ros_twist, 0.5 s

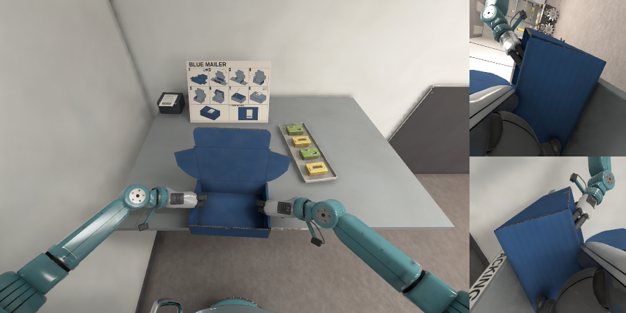R 434 -118 23, 52 11 -85, 6 98 17, 6, tips 16 46 120, 20 66 124, 4 69 124. L 460 143 23, 50 -17 -85, 6 98 -16, 6, tips 17 -45 120, 21 -65 124, 4 -69 124. Base. Head 0 48. Camera 116 0 645, 67 0 -74, 0 -100 0

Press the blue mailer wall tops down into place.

right_twist: {linear: {x: 0.001, y: -0.001, z: -0.013}, angular: {x: 0.00, y: 0.00, z: 0.00}}
right_gripper: {position: 0.000}
right_thumb: {thumb_x: 0.000, thumb_y: 0.000, thumb_z: 0.000}
right_index: {index_x: 0.000, index_y: -0.004, index_z: -0.001}
right_middle: {middle_x: 0.000, middle_y: 0.000, middle_z: 0.000}
left_twist: {linear: {x: 0.000, y: -0.001, z: -0.012}, angular: {x: 0.00, y: 0.00, z: 0.00}}
left_gripper: {position: 0.000}
left_thumb: {thumb_x: 0.000, thumb_y: -0.003, thumb_z: 0.001}
left_index: {index_x: 0.000, index_y: 0.000, index_z: 0.000}
left_middle: {middle_x: 0.000, middle_y: 0.000, middle_z: 0.000}
cmd_vel: {linear: {x: 0.000, y: 0.000}, angular: {z: 0.000}}
head: {pan: 0.00, tilt: 0.00}
